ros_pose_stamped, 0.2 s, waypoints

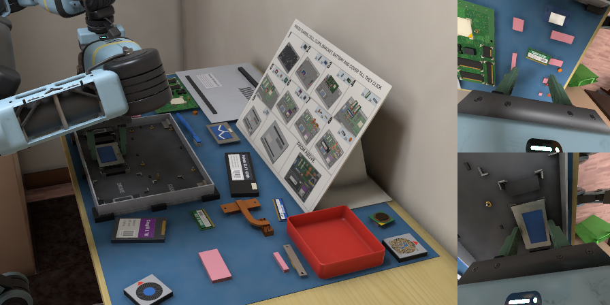R 379 51 26, 0 0 -100, -100 -1 0, 55. L 427 329 98, 0 1 -100, -100 -1 0, 61. Base. Camera 223 -1200 734, 29 82 -50, 94 -33 1
right_pose: {position: {x: 0.3794, y: 0.0506, z: 0.0260}, orientation: {x: -0.710, y: 0.704, z: -0.002, w: 0.002}}
right_gripper: {position: 0.0552}
left_pose: {position: {x: 0.4270, y: 0.3285, z: 0.0980}, orientation: {x: -0.712, y: 0.702, z: 0.001, w: 0.003}}
left_gripper: {position: 0.0611}
base: {forward: 0.0000, left: 0.0000, turn_left: 0.000}

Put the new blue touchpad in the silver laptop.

right_pose: {position: {x: 0.3792, y: 0.0503, z: 0.0232}, orientation: {x: -0.710, y: 0.704, z: -0.002, w: 0.002}}
right_gripper: {position: 0.0505}
left_pose: {position: {x: 0.4269, y: 0.3285, z: 0.0981}, orientation: {x: -0.712, y: 0.702, z: 0.001, w: 0.003}}
base: {forward: 0.0002, left: 0.0000, turn_left: 0.000}
